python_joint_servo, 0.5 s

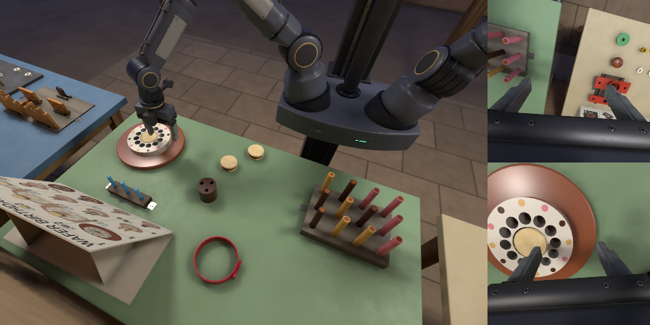R joints 64 33 15 90 -29 46 -33, 330 -578 81, 0 0 -100, 0 100 0, 82. L joints 3 11 -4 94 -20 73 -1, 426 324 305, 0 0 -100, 0 100 0, 110. Torso joints 580. Base. Camera 813 -169 659, -61 -16 -78, -28 96 3
right.servo_j([1.111, 0.570, 0.269, 1.567, -0.512, 0.797, -0.581])
right.gripper.move(0.082)
left.servo_j([0.047, 0.198, -0.077, 1.647, -0.349, 1.272, -0.021])
left.gripper.move(0.110)
torso.move(0.580)
base.move(0.000, 0.000, 0.000)

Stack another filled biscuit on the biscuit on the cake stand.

right.servo_j([0.895, 0.451, 0.200, 1.933, -0.625, 0.617, -0.235])
